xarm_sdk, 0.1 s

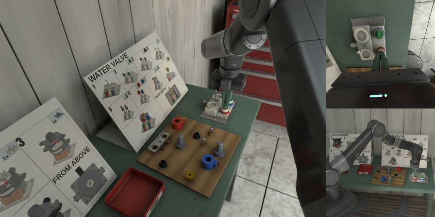R 668 -271 70, 0 0 -100, -82 -57 0, 4. Camera 137 208 596, 73 -30 -62, -44 -90 -7
arm.set_servo_cartesian([668.2, -271.4, 69.9, -179.9, 0.1, -55.5])
arm.set_gripper_position(29)

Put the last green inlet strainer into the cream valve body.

arm.set_servo_cartesian([668.3, -271.3, 60.8, -179.9, 0.1, -55.5])
arm.set_gripper_position(0)
